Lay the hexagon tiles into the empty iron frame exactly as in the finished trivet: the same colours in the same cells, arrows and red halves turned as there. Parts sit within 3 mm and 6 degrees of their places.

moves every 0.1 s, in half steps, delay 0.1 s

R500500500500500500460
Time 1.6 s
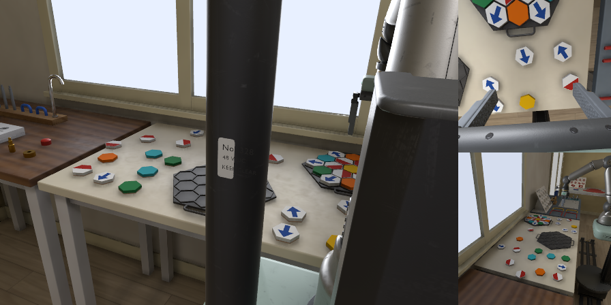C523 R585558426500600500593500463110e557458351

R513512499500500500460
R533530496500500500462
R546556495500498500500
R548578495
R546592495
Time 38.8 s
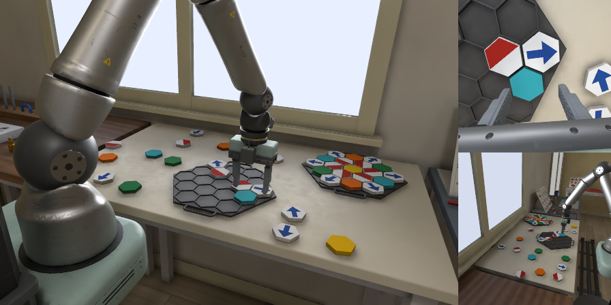C523 R519599436500600500591500459068e475469403

R593514453500514500500
R579518461500512500500
R560516472500508500500
R532510484499504498500
hold
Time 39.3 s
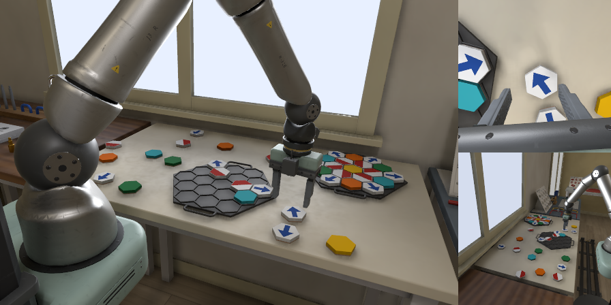C523 R542601425499600500586501448068e487475400

hold
hold
R500522500
R500544500
R502538499
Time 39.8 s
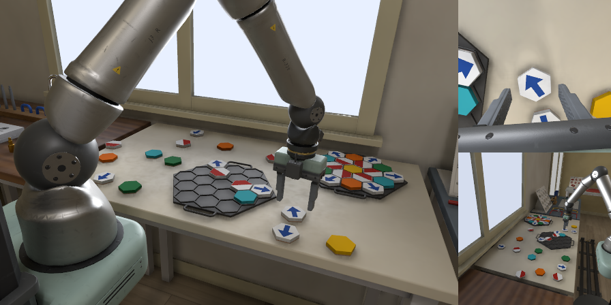C523 R543603425500600500585500448068e489476401

R500520500500502500500
hold
R500502500
hold
R499500498500500500477
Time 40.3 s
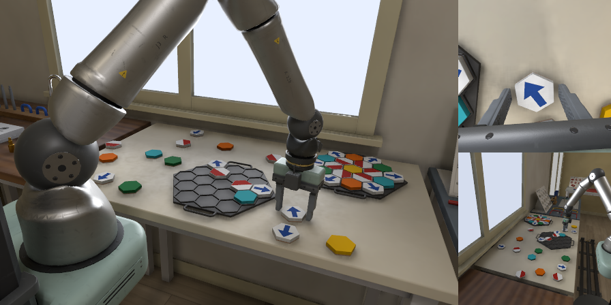C523 R543609425500600500585500447068e492479402

hold
R500500500
hold
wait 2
R498470505500510500500
R494444516500522500500
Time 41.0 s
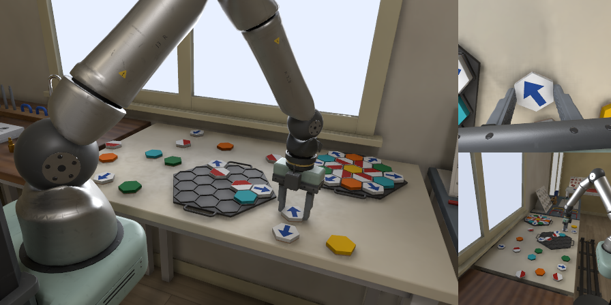C523 R543609425500600500585500447053e492479402

R483450542500530500500
R473470568500534500500
R465482581500534500500
R463488581500534500500
R466496582501536502500
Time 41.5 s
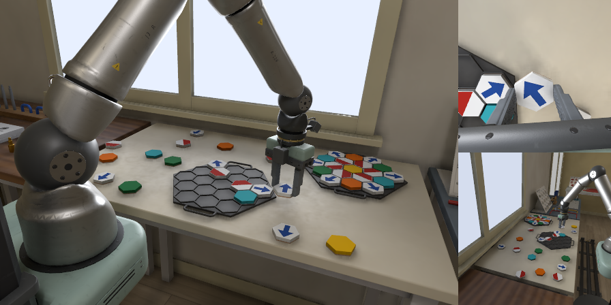C523 R537599438500600500567500426053e482475408

R466500582501536502500
R466502582500534500500
R464504583500534500500
R464508583500536500500
R466510578502534499500
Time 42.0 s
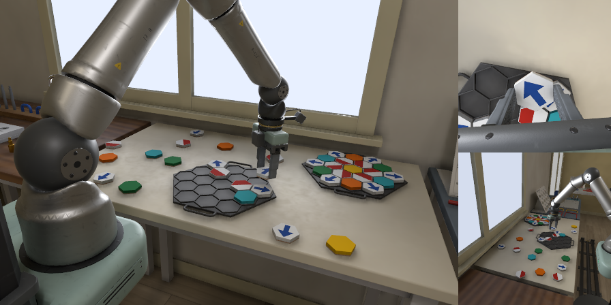C523 R528599461499600500538500408053e474479421

R472510567502528499500
R478508551500522500500
R488504527500514500500
R495502509
hold
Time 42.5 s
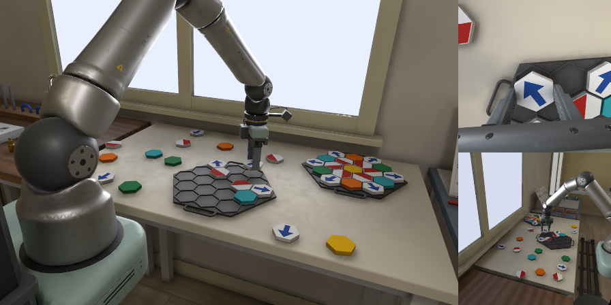C523 R521601477500600500515500401053e469484431

hold
R500518500
R500534500
R500530500
R499516498500500500515
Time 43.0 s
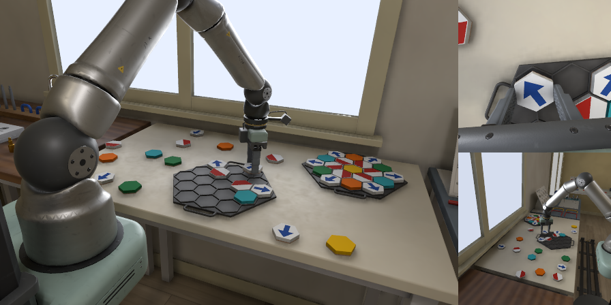C523 R521605477500600500515500401053e470485432

hold
hold
hold
hold
hold
R498472505
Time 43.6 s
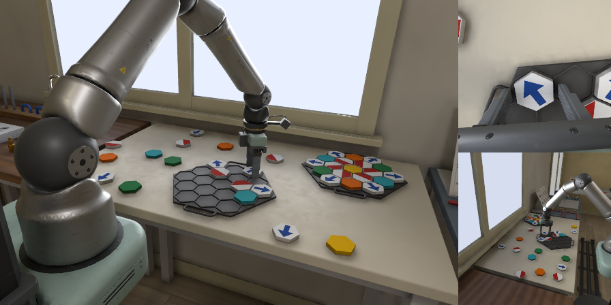C523 R521607477500600500515500401068e471486433

R494446516
R484450544
R474470575
R468486586
R466494587
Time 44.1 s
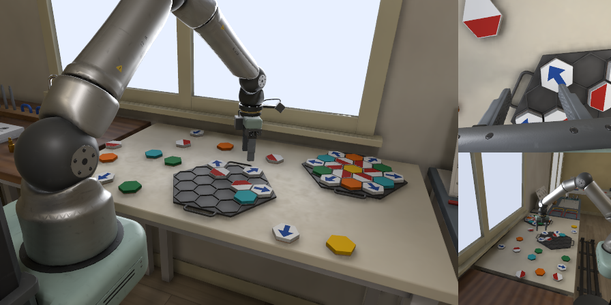C523 R516597489500600500515500401068e466485434

R466502589500498500500
R466506589
R466508589
R466510589
R468514586
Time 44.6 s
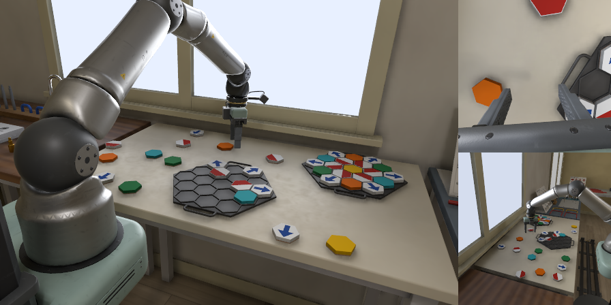C523 R507598513500600500516500401068e462496445

R469516583
R475516572
R480514554
R489508529
hold
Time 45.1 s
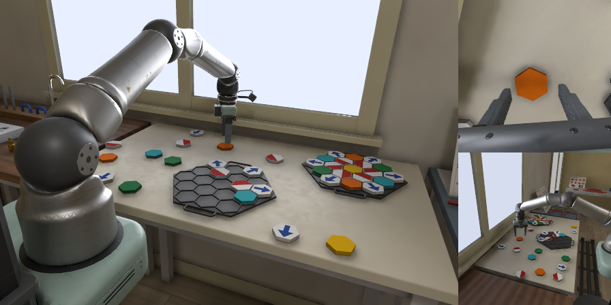C523 R500601532500600500516500401068e461513455

hold
hold
hold
hold
R500524500
R500544500
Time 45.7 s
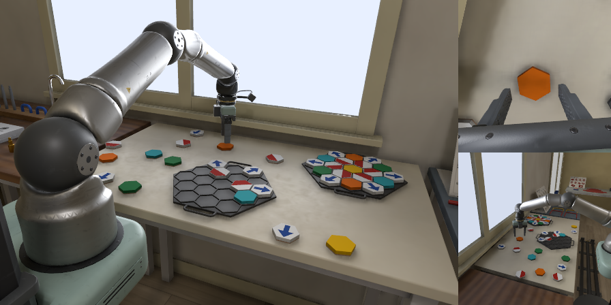C523 R500602532500600500516500401068e461514455

R500540500
R500520500
hold
hold
R500500500500500500477
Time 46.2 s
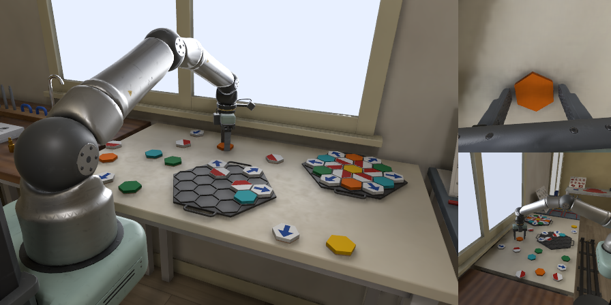C523 R500609532500600500516500401068e461518457

hold
hold
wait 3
R499472494500500500490
R504446483
R508446453
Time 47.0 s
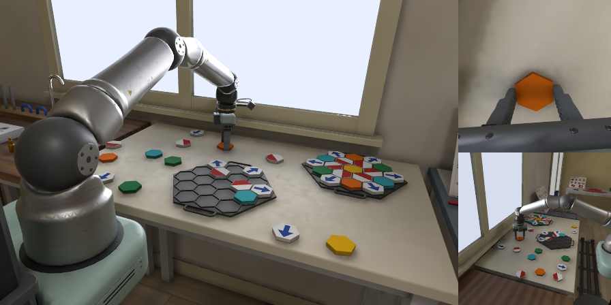C523 R500607532500600500516500401053e461516456

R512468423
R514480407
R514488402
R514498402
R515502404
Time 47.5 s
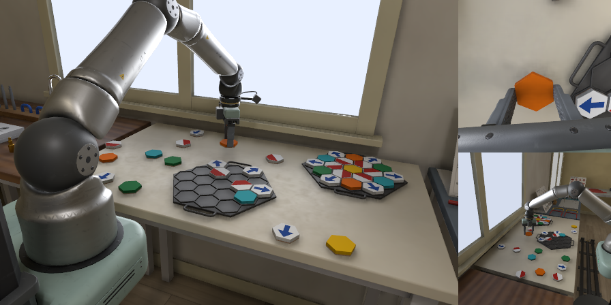C523 R503598511500600501516501401053e460495445

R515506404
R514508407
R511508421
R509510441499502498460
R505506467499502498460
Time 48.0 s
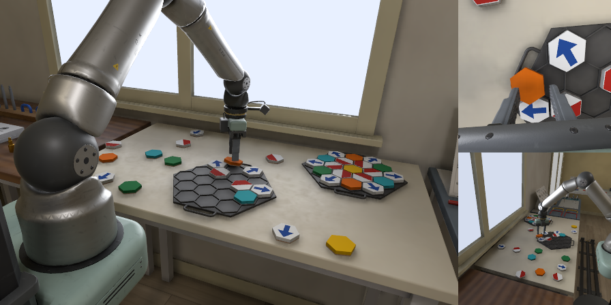C523 R507600486500600501516501401043e462483434

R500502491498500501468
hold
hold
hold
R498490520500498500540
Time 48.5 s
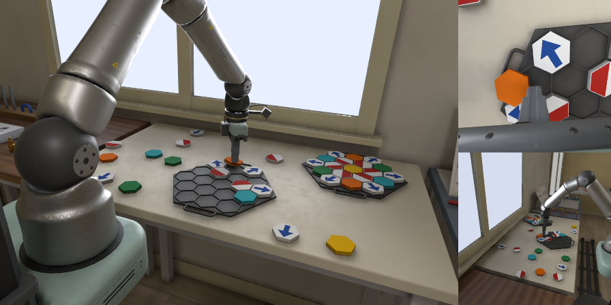C523 R507601482500600500515500401000e462482432

R498480540500496500540
R499484542500494500540
R499494533500496500532
R499500518
hold
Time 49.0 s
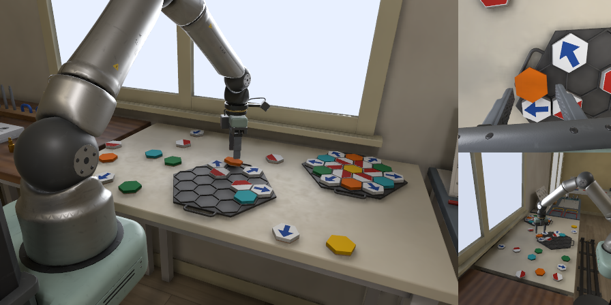C523 R507598490500600500518500402069e461484435

R500498500
hold
R500500500499500503500
R502506499494500511500
R503514501489498520500
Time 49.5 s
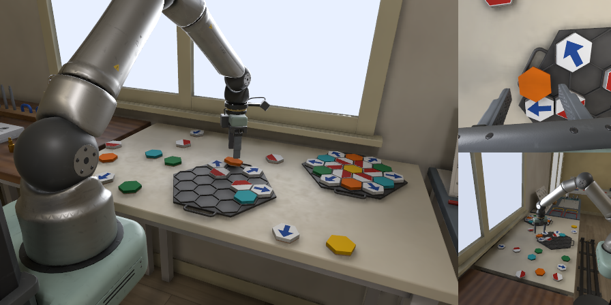C523 R507598491498600499518499402068e462484435

R503518501487498525500
R501516502486500523500
R499518498491500515500
R497522497
R495518498
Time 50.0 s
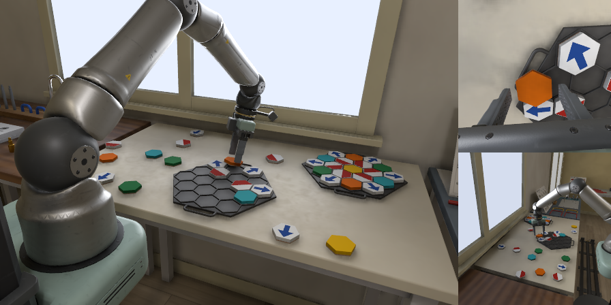C523 R507603491481597489520493402068e470494440

R497514499
hold
hold
R500500500500500500477
hold
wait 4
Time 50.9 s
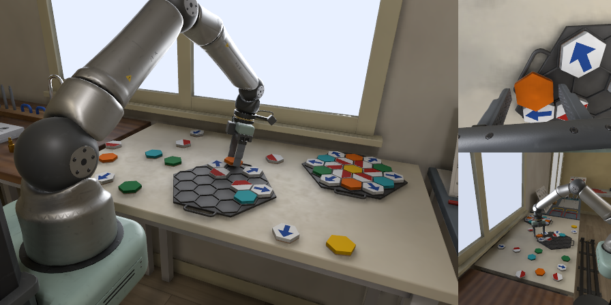C523 R506605491481597489520493402068e471495440

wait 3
R500500500500500500490
hold
hold
R499472503507500501500
R500448500515500500500
R502462480514504487500
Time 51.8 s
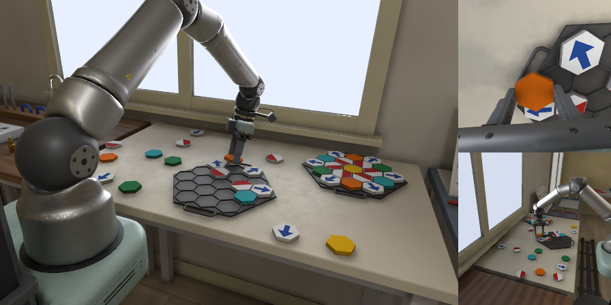C523 R506601491480598493520497402053e471493439

R504496459509506474500
R503512457504506474500
R503514466504506479500
R504510483501504487500
R500502496500500496500
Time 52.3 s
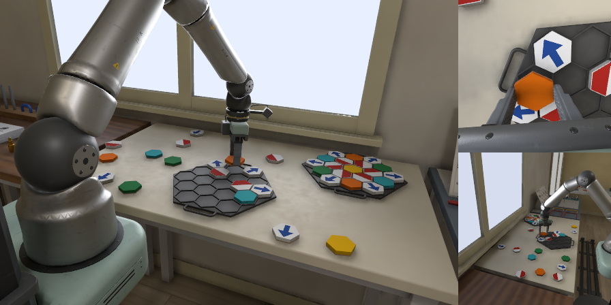C523 R507601482499600500515500401053e463482432

hold
hold
R500518500
R500534500500498500500
R500530500
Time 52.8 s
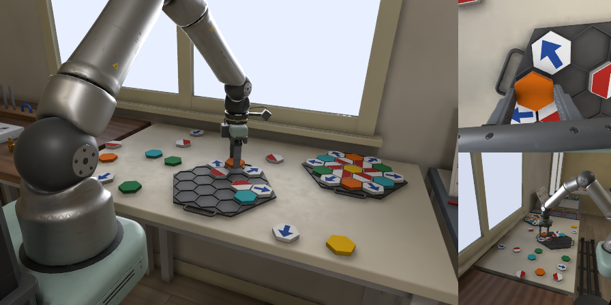C523 R507603482500600500515500401053e463482433

R499516498500500500515
R500506500
hold
hold
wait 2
R494472502500506500500
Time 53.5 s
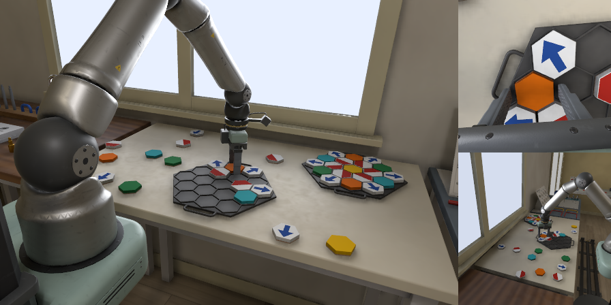C523 R507607482500600500516500401068e464484434

R483446507500514500500
R453448518499514498500
R426468530500512500500
R411482536500510500500
R409490537500510500500
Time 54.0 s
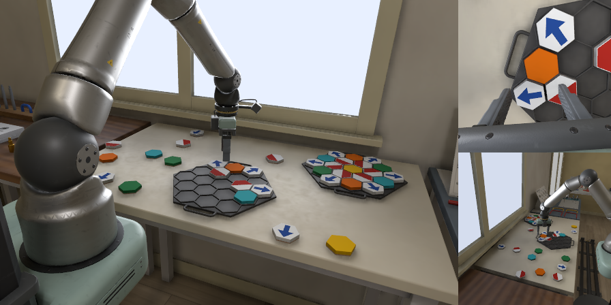C523 R498597486500600500506500400068e455479432

R408500540498510501500
R406502541498510501500
R407504538500510500500
R407508538500510500500
R409510537500510500500
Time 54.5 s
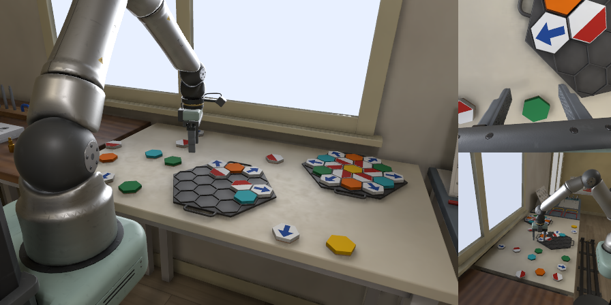C523 R472596497500600500496500400068e441479435

R409512537500510500500
R407514538500510500500
R411516536501510502500
R425516533503508501500
R445514524502506499500
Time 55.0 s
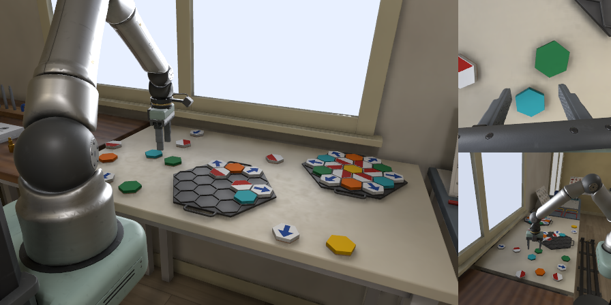C523 R447600507500600499486499401068e427484440

R471508513
R491502504
hold
hold
R500524500
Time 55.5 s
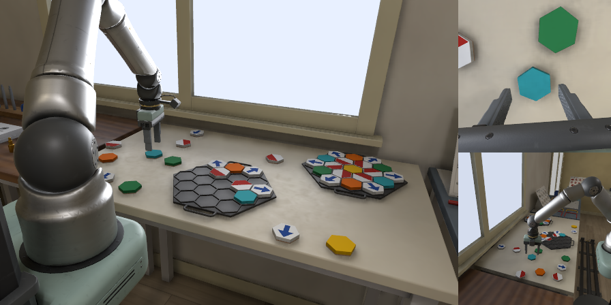C523 R439602510500600500484500401068e423486441

R500544500
R500540500
R500520500
hold
R500502500
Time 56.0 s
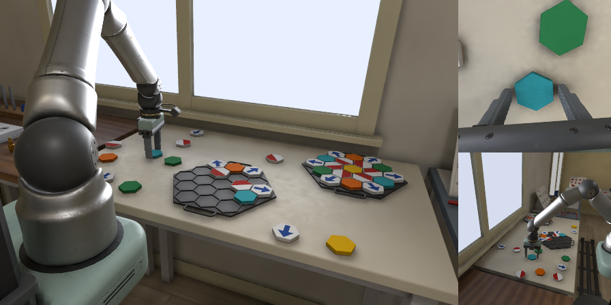C523 R439609510500600500484500401068e423490445

R500500500500500500477
hold
hold
hold
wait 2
R506470498500492500500
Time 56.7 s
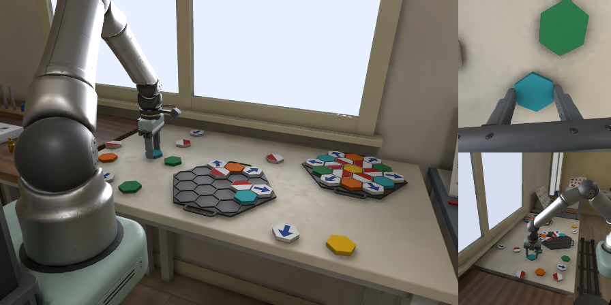C523 R439609510500600500484500401053e423490445

R515444489500486500500
R543448468500484500500
R568468451498486501500
R581482441498486501500
R582490438500486500500
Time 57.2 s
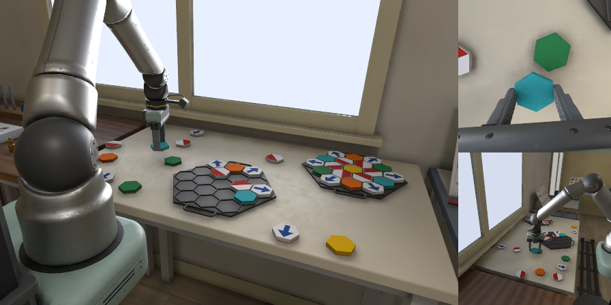C523 R448599504500600500495500400053e429482438

R584498437500486500500
R585502439500486500500
R584506437500486500500
R580510439498486501500
R568510451500488500500
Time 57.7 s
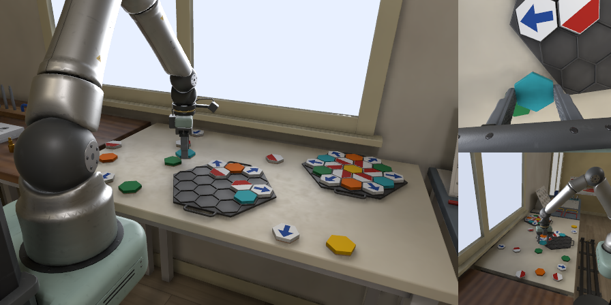C523 R471599487500600500508500400053e442475430

R551510462499492498500
R528506479499496498500
R510502493
hold
hold
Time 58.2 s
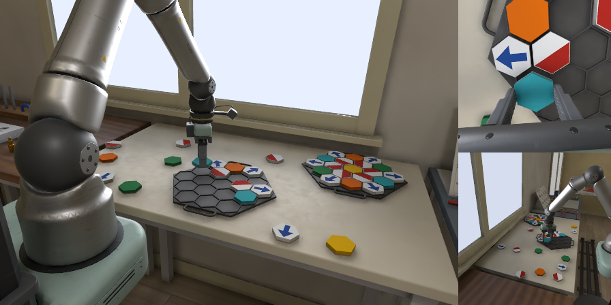C523 R483601478500600500515500401053e449475428

R498518501
R499534503500502500500
R501530502
R500516500500502500515
hold
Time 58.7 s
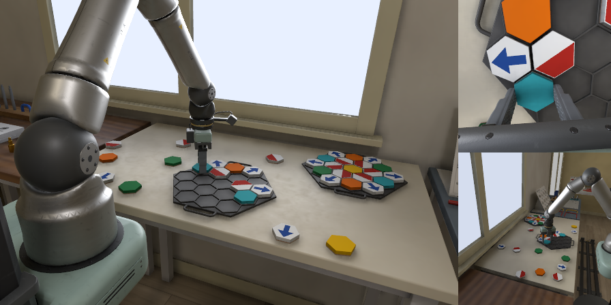C523 R483606478500600500514500401053e450477431

hold
hold
hold
hold
R495470504500488500500
R484444509500478500500
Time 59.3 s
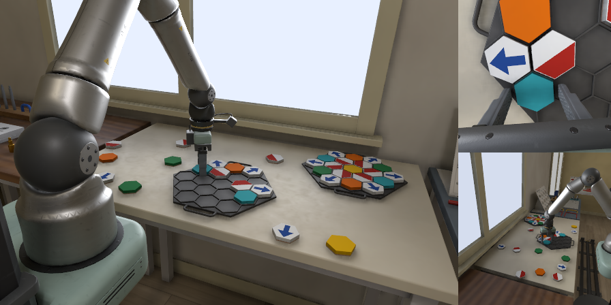C523 R482606478500600500515500401068e450478432

R456448524501476502500
R431466543500480500500
R416478552500480500500
R413488551500480500500
R415494550500482500500
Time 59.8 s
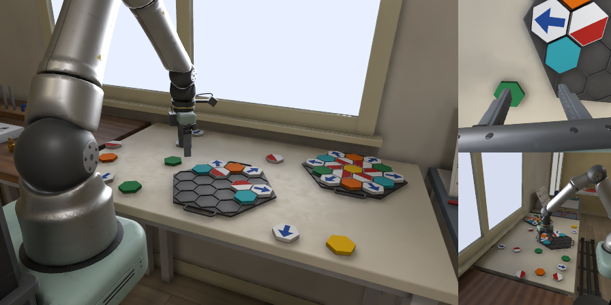C523 R466595488500600500535500406068e443473428

R412498553500482500500
R412500553500480500500
R414502553500482500500
R413504551500482500500
R413506551500480500500
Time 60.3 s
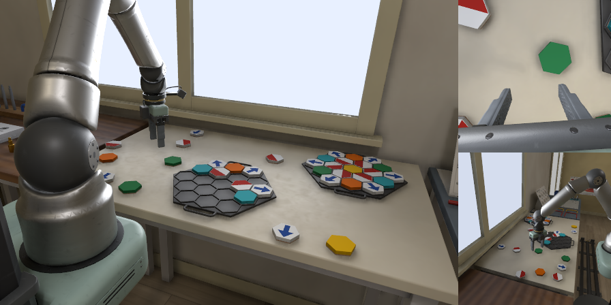C523 R442595503500600500551500414068e433478433

R414506553501480502500
R414508553501482502500
R413510551500482500500
R413512551500480500500
R413514551501480502500
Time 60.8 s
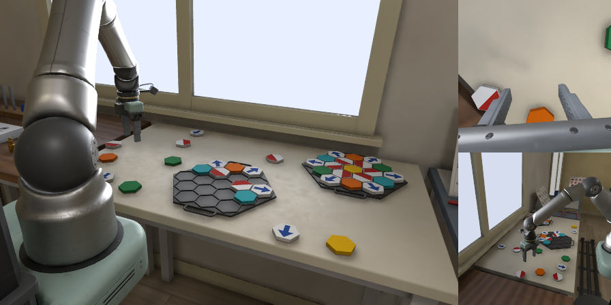C523 R418597517500600499566499425068e423487442

R417516551501482502500
R430516544502486499500
R446516532502488499500
R472510516
R492504506
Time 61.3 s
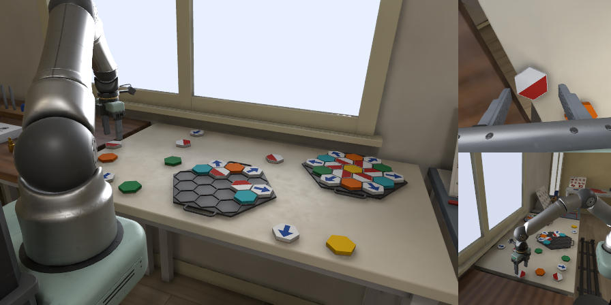C523 R399601528500600500576500436068e415500449

hold
hold
R502522499
R502542499
R500538500
R501520502500498500500
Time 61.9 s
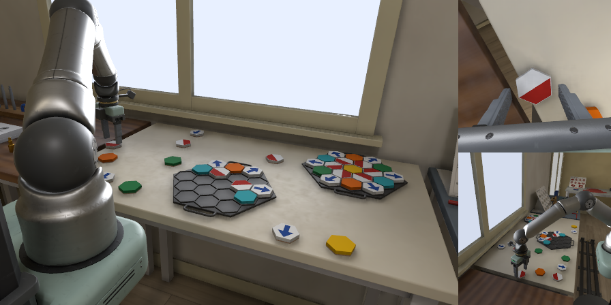C523 R399606528500600500576500435068e414503451

R500508500
hold
hold
R500500500500500500477
hold
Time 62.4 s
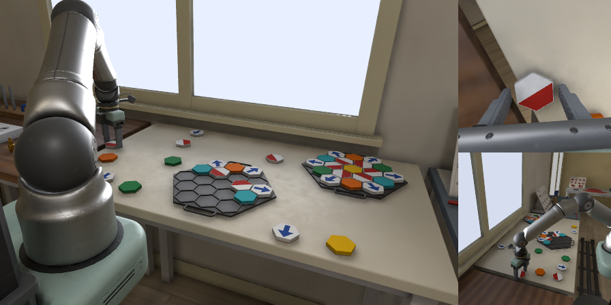C523 R399609529500600500577500436068e414504452

hold
hold
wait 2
R506470498500494500500
R515444489500488500500
R539444470500488500500
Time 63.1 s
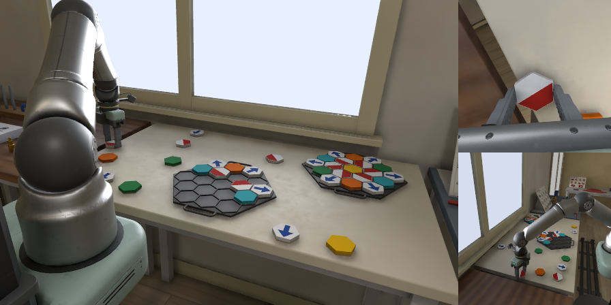C523 R399607528500600500578500438053e414503451

R563462453500490500500
R576474443498492501500
R579482440498494501500
R579490442500494500500
R581492441499492498500
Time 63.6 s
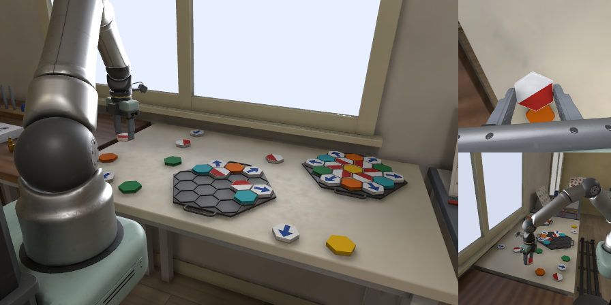C523 R416597516499600500583501445053e424487442

R580494439499492498500
R580498439500494500500
R580500439500494500500
R581500441498494501500
R579500442498494501500
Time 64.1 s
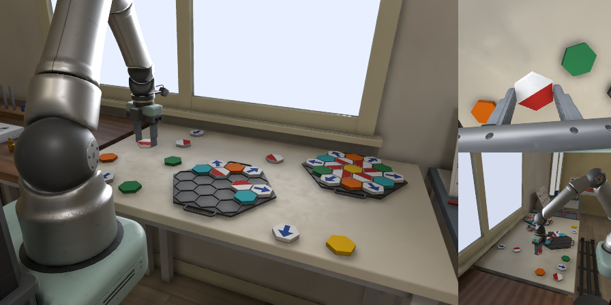C523 R438596499500600501587501451053e435476432

R579502440500494500500
R580504439499492498500
R581506441499492498500
R579506442500494500500
R579508440500494500500
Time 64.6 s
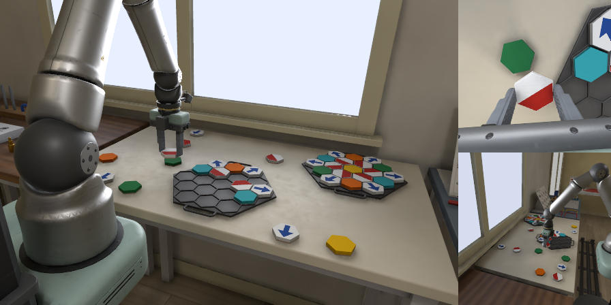C523 R461597482500600500590500457053e446471423

R579510440500492500500
R577512442500492500500
R566514452
R549514463499496498500
R526508480
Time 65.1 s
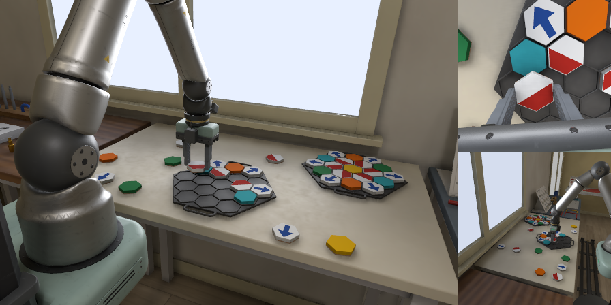C523 R481600467499600501593501462053e457469417

hold
hold
hold
R500518500
R500534500
